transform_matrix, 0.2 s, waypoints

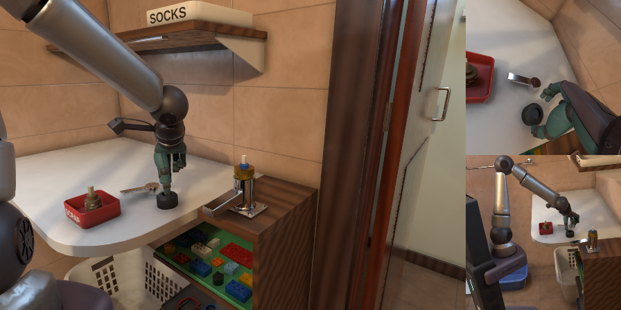R 480 -81 56, 0 0 -100, 95 30 0, 61, tips 15 9 124, 24 85 126, 7 84 126, -10 40 66, -21 39 60. Base. Camera -158 -273 327, 96 4 -29, 4 -100 -1
matrix: -0.303 0.953 -0.003 0.480 0.953 0.303 0.000 -0.081 0.000 -0.003 -1.000 0.056; gripper: 0.061; thumb: 0.015 0.009 0.124; index: 0.024 0.085 0.126; middle: 0.007 0.084 0.126; ring: -0.010 0.040 0.066; little: -0.021 0.039 0.060
base: 0.000 0.000 0.000

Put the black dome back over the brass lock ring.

matrix: -0.302 0.953 -0.003 0.478 0.953 0.302 0.000 -0.081 0.001 -0.003 -1.000 0.025; thumb: 0.015 0.008 0.124; index: 0.023 0.085 0.125; middle: 0.007 0.085 0.126; ring: -0.010 0.040 0.065
